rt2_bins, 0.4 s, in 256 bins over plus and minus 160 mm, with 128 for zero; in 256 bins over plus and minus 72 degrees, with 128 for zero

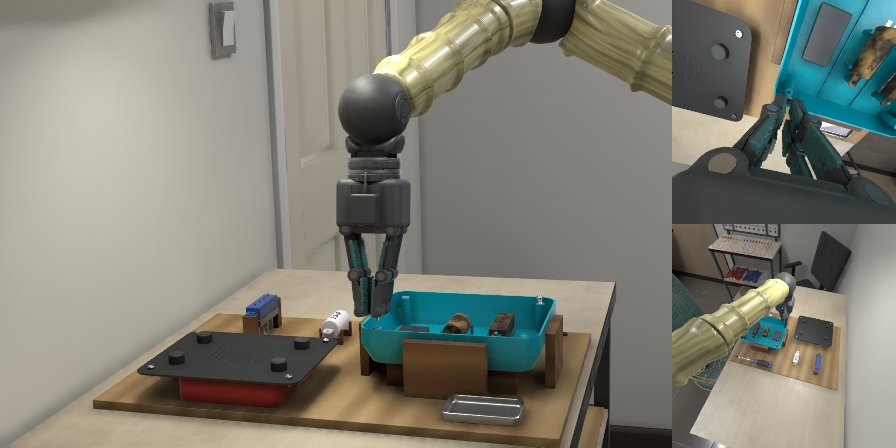R 684 120 976, 0 18 -98, -100 5 0, 8. Base. Camera 394 1362 1339, 25 -95 -20, -97 -25 -4

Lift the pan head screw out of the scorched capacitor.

0 128 128 124 128 128 128 255 128 128 128
